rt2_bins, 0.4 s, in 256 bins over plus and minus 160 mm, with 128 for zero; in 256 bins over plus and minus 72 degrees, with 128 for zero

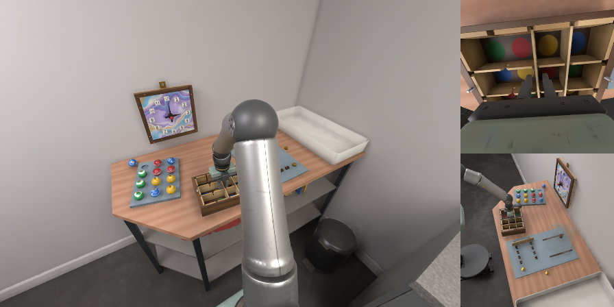R 531 -131 52, 0 0 -100, -12 -99 0, 22. Camera 8 109 703, 69 -37 -62, -47 -88 0

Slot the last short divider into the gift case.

0 128 128 136 128 128 128 205
